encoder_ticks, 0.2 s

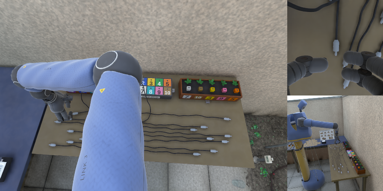R joints 78 1 -111 79 -67 -8 -22, 700 171 72, 0 -1 -100, -98 -18 0, 22, tips 0 -23 159, 15 22 160, -15 22 160. Torso joints 926. Base. Camera 423 -278 927, 40 2 -91, 2 -100 -1
2934,2059,786,2943,1281,1956,1797,22,0,-23,159,15,22,160,-15,22,160,926,0,0,2048

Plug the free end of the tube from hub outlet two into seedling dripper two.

2928,2065,774,2938,1296,1955,1756,22,0,-23,159,15,22,160,-15,22,160,926,0,0,2048
